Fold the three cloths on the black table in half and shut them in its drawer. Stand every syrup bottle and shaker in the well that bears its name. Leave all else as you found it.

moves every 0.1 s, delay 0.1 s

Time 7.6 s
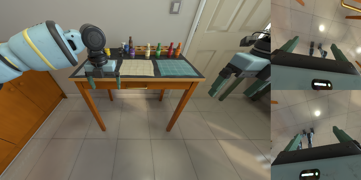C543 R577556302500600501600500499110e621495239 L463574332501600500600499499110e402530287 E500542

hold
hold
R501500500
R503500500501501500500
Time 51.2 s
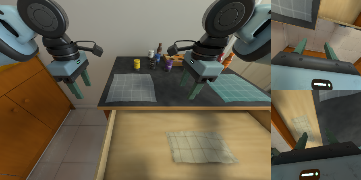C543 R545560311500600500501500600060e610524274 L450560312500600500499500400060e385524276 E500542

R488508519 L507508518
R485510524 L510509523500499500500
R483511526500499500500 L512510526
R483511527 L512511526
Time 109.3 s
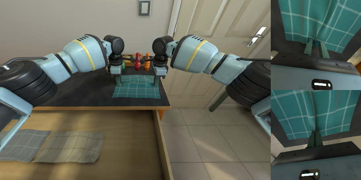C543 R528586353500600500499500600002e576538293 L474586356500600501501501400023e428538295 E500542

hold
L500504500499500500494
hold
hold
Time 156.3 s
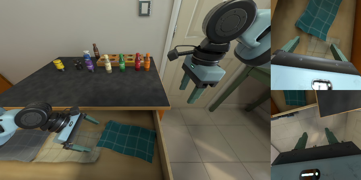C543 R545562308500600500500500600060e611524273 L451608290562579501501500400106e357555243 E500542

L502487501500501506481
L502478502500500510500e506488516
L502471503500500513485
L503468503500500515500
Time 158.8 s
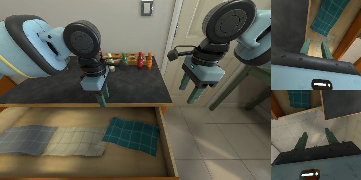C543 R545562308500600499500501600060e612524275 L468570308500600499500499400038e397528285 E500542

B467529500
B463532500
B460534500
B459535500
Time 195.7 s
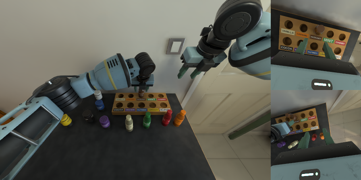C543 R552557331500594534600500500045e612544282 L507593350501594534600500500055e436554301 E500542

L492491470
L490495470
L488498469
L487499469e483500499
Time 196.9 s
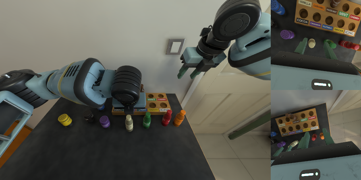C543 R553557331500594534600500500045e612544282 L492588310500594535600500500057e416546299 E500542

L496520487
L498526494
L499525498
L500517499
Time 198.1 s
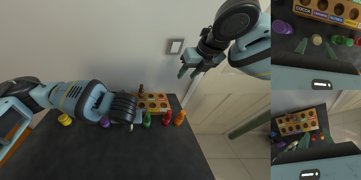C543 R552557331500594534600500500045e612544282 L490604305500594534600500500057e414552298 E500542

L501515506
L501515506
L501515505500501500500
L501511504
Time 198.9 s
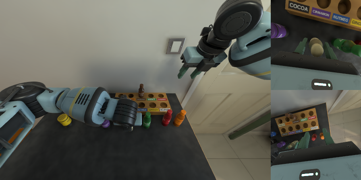C543 R552557331500594534600500500045e612544282 L490613308500594534600500499057e414557298 E500542

hold
L500500500500500500495
hold
hold
L500500500500500500495
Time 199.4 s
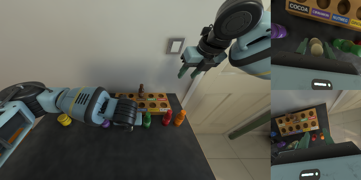C543 R552557331500594534600500500045e612544282 L490613308501594534600500499052e414557298 E500542

hold
L500500500500500500495
hold
L500500500500500500495
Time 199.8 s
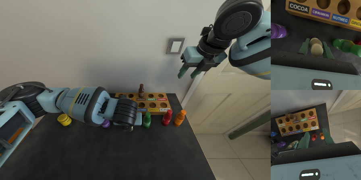C543 R552557331500594534600500500045e612544282 L490613308501594534600500499042e414557298 E500542

hold
L501500500500500500495
hold
L500500500500500500495
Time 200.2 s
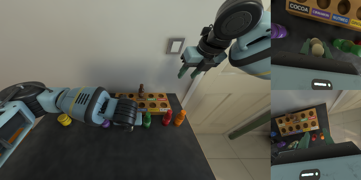C543 R553557331500594534600500500045e612544282 L491613308500594534600500499037e414557298 E500542

L500500500
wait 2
L500495500
L500488500
L500478500
L500472501
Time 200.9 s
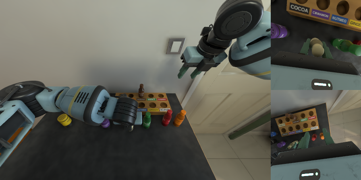C543 R552557331500594534600500500045e612544282 L490611308500594534600500499037e414555298 E500542

L498474506501499500500
L496481511
L493489519
L491496525e490494497
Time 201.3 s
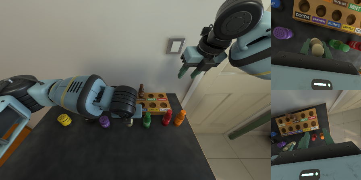C543 R552557331500594534600500500045e612544282 L490601310500594535600500500037e413550298 E500542

L489500528
L489500529
L489500529
L490500529
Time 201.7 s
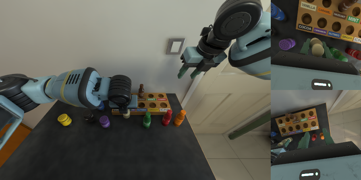C543 R552557331500594534600500500045e612544282 L485600322500594535600500500037e408549297 E500542

L490500528500500500500
L489500528
L489500529e497498499
L490501529e499497500
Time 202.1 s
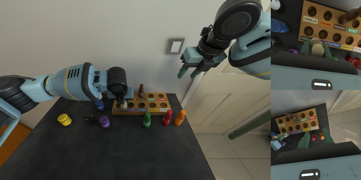C543 R552557331500594534600500500045e612544282 L481600334500594534600500500037e406550296 E500542

L490500529
L490501529
L492501529
L493502529
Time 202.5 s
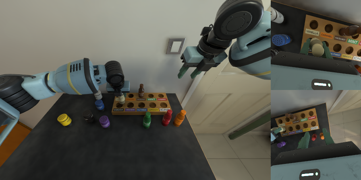C543 R552556331500594534600500500045e612544282 L476600347500594534600500500037e406549296 E500542

L494502529
L494503528
L495503523
L496501516
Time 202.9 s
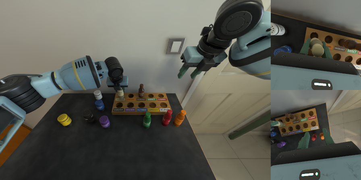C543 R552557331500594534600500500045e612544282 L474602360500594534600500500037e410551297 E500542

L498500508e504496501
hold
hold
hold
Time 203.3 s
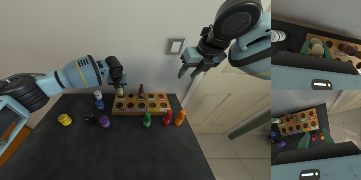C543 R552557331500594534600500500045e612544282 L473602364500594535600500500037e412550298 E500542

hold
L500501500
L500503499
L500505499
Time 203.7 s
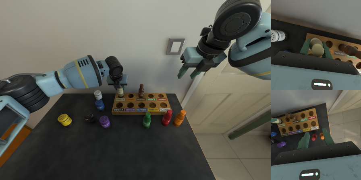C543 R552557331500594534600500500045e612544282 L473603364500594535600500500037e412551298 E500542

L500504500
L500504500
L500503500
L500503500
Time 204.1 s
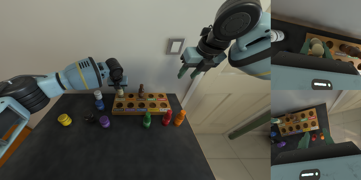C543 R553557331500594534600500500045e612544282 L473605364500594535600500500037e412552298 E500542

L500503500
L500504499
L500504499
L499504500
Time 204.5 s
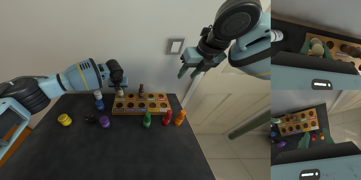C543 R552557331500594534600500500045e612544282 L473607364500594535600500500037e412553298 E500542

L500504500
L500504500
L500504500
L500503500
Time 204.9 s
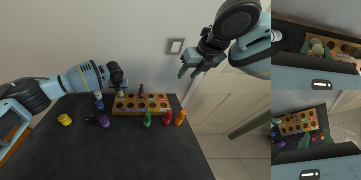C543 R552557331500594534600500500045e612544282 L473609364500594535600500500037e412554298 E500542

L500503500
L500503500
L500503499
L500503499
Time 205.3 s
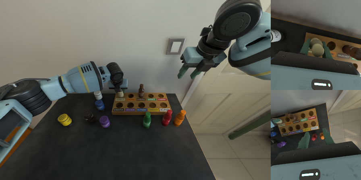C543 R552557331500594534600500500045e612544282 L473610364500594535600500500037e412555298 E500542

hold
L500500500
hold
hold
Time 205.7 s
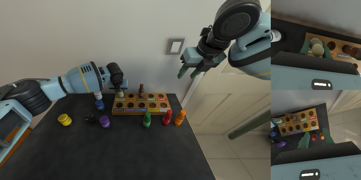C543 R552557331500594534600500500045e612544282 L473610364500594535600500500037e412555297 E500542

hold
hold
hold
L500500500500500500517
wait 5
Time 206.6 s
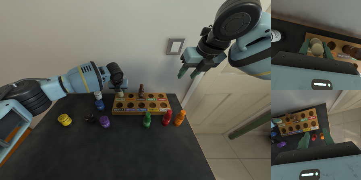C543 R552557331500594534600500500045e612544282 L473610364500594535600500500048e412555298 E500542

hold
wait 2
R499503497 L500494497
R497508493e505498496 L500486494
R495513488e508494493 L499478490499500500500
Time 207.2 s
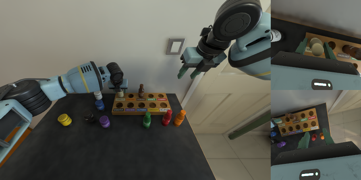C543 R552557331500594534600500500045e612544282 L473609364500594535600500500054e411554297 E500542

R494516485e508495493 L498473485
R493518483e508496493 L495476479
R493520483499500500503e506496494 L492482474500500500503
R493519483e506500495 L489486471
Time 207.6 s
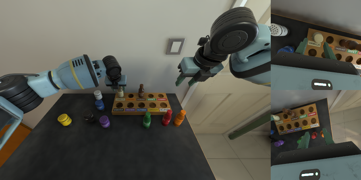C543 R550564325500594535600500500045e615542279 L471599357500594534600500500054e407549296 E500542

R493519484 L487489469499500500503
R494518485 L484491470
R494516487 L481492472
R495515489 L477496474
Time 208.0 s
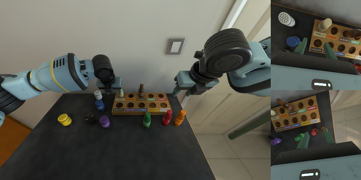C543 R547572318500594534600500500048e617544278 L466594345500594534600500500058e397547292 E500542

R495514491 L474499476
R496514492 L473500477e471497480
R496514491 L472499477500500500503
R497514491 L472498477
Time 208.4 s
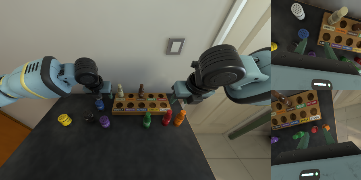C543 R545579314500594534600500500048e617547278 L455593334500594534600500499058e384547284 E500542

R496514491 L472499477
R496514492 L472499477
R496514492 L473500477
R496515493 L474501479
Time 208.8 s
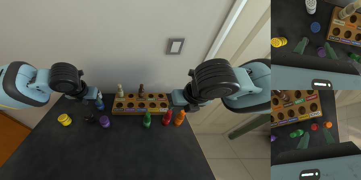C543 R543585310500594534600500500048e617550278 L443592324500594534600500499061e372547273 E500542

R496517495 L477504482
R498523501 L484511488
R499527506 L492518494
R500524507e501510498 L497518498
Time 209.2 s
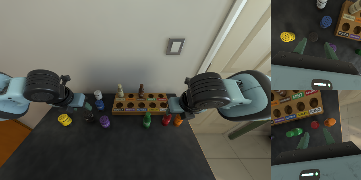C543 R542593309500594534600500500048e617554278 L433595316500594534600500499061e364548263 E500542

R500517506e501505499 L499513500
R500509503 L500506501
L500503500
hold
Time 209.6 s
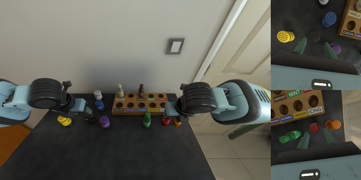C543 R542600311500594534600500500048e617557278 L432600316500594534600500500061e364550262 E500542

hold
R500503502
R499506503
R499510504
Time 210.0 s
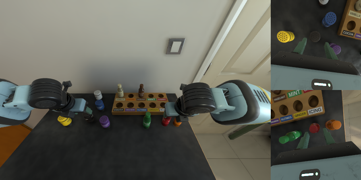C543 R542601311500594534600500500048e617557278 L432600316500594534600500500061e364550262 E500542

R499513505
R499515506501501501500
R499516506
R499516505
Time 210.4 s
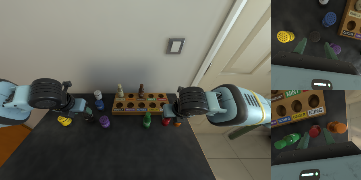C543 R541607313500594535600500499048e616560277 L432600316500594534600500500061e364550262 E500542

R499514505
R499511504
R499508503
R499504502
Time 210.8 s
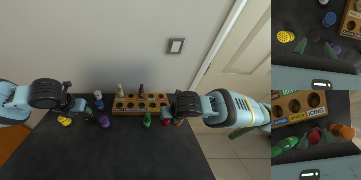C543 R541612315500594535600500499048e615564277 L432600316500594534600500500061e364550262 E500542

hold
hold
hold
R501500500500500500495
hold
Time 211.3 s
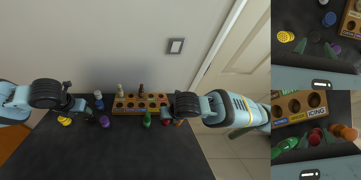C543 R540613316500594535600500499048e615564277 L432600316500594534600500500061e364550262 E500542

R500500500500500500495
R500500500500500500495
R500500500500500500495
R500500500500500500495
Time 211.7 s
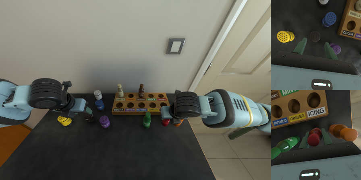C543 R541613316500594535600500499038e615564277 L432600316500594534600500500061e364550262 E500542

hold
R500500500500500500495
hold
R500500500500500500504
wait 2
R500495500
R500488500
R500479500
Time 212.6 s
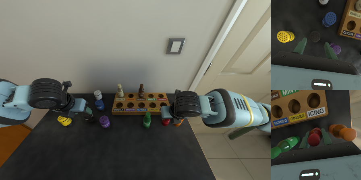C543 R541612316500594535600500499037e615564277 L432600316500594534600500500061e364550262 E500542

R500474501499500500500e499484504
R500475504
R500480509
R500488517
